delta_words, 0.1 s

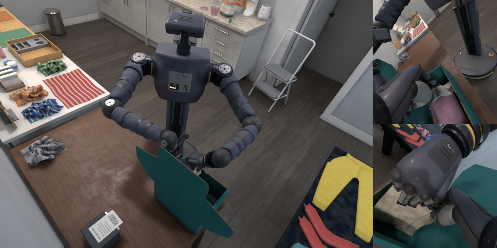R 75 882 508, -8 99 -9, 75 0 -66, 0, tips 14 42 123, 22 52 126, 3 53 125, -13 47 122, -27 49 109. L 144 881 587, 0 100 0, 75 0 -66, 0, tips 13 -35 125, 22 -48 125, 2 -49 126, -13 -49 123, -28 -49 109. Base. Camera 1057, 8 71 70, 99 -11 0

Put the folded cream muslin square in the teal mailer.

R right 9 down 11 near 9 tipaway 0t506537478i496475488m501490495r500501500l500500500 L right 11 down 11 near 10 tipright 1t507457477i496523487m504513493r500501499 B500500500
